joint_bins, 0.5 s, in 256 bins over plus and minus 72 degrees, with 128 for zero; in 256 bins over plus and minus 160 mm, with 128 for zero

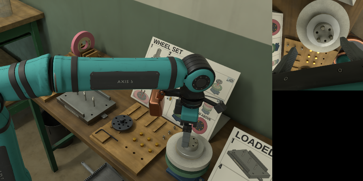R joints 56 0 95 0 85 -159, 391 -495 1007, 0 -1 -100, -97 -23 1, 102. Base. Camera -211 -608 1644, 70 34 -62, 44 -90 0

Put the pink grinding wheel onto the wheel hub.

106 122 132 128 130 136 237 128 128 128
